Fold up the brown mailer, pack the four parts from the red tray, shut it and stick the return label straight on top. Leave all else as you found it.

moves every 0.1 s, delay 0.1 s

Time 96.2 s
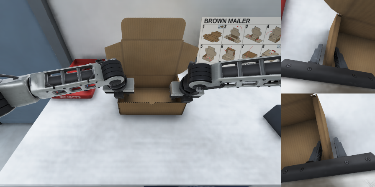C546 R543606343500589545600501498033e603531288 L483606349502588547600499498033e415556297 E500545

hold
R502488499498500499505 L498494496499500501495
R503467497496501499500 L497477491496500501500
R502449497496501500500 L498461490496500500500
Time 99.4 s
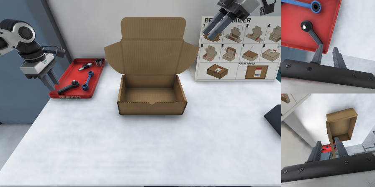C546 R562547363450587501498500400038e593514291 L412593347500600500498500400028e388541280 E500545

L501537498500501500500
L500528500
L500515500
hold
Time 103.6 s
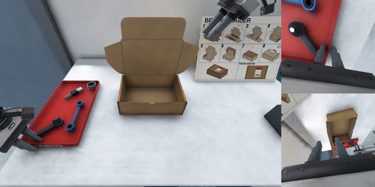C546 R562547363450587501498500400038e593514291 L416607292514599500498500400029e370534233 E500545

hold
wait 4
L500501499
hold
L500501499
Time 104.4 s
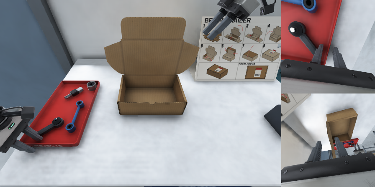C546 R562547363450587501498500400038e593514291 L416607292514599500498500400029e370533233 E500545

hold
hold
L500478500
L501458501500498500500
L506458507500488501500
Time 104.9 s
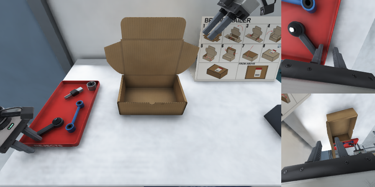C546 R562547363450587501498500400038e593514291 L416604291514599499498500400029e370533232 E500545

L512471514499478502500
L515483518498472502500
L515491519499470502500
L515494518499470503500
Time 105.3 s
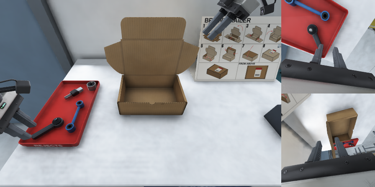C546 R562547363450587501498500400038e593514291 L420590296511599502525499403029e371534237 E500545

L515493519499470503500
L515493519498469502500e506505533
L514494519498469502500e508503532
L514494518498470502500e510504532
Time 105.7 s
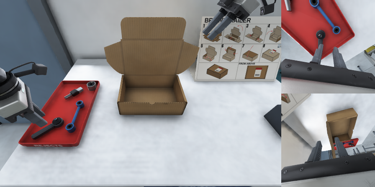C546 R562547363450587501498500400038e593514291 L426587304506600504564499424029e373538250 E500545

L515494518498470501500e511508530
L515494519498469501500e513507530
L515494519498469501500e514504529
L515494518497470501500e514500528
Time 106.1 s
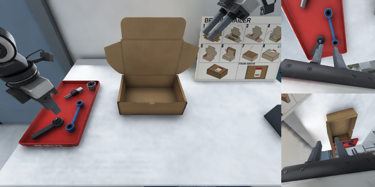C546 R562547363450587501498500400038e593514291 L433585312502600503591499459029e378541264 E500545

Re499499499 L514494517497472501500e514500525
L509496511499482501500
hold
hold
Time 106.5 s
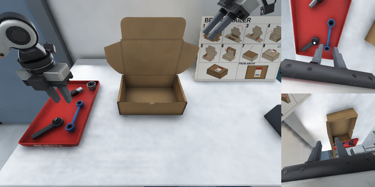C546 R562547363450587501498500400038e593513291 L438582318500600500600500495029e384541274 E500545

hold
L500520506500498500506
L501541511500495500500
L501548508
